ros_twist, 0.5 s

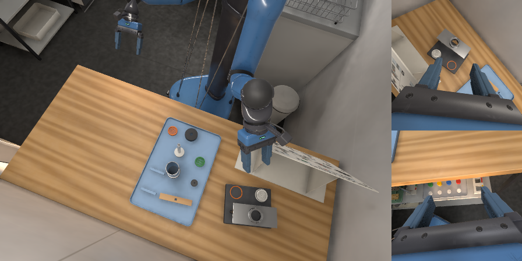R 403 -199 963, 58 40 -71, 56 -83 -1, 94. L 398 560 1169, 27 62 -74, 94 -33 7, 58. Base. Camera 629 494 1761, -25 -21 -95, -76 65 6

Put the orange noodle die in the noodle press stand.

right_twist: {linear: {x: 0.000, y: 0.000, z: 0.000}, angular: {x: 0.00, y: 0.00, z: 0.00}}
right_gripper: {position: 0.094}
left_twist: {linear: {x: 0.065, y: -0.229, z: -0.142}, angular: {x: -0.09, y: 0.09, z: -0.59}}
left_gripper: {position: 0.058}
cmd_vel: {linear: {x: 0.000, y: 0.000}, angular: {z: 0.000}}
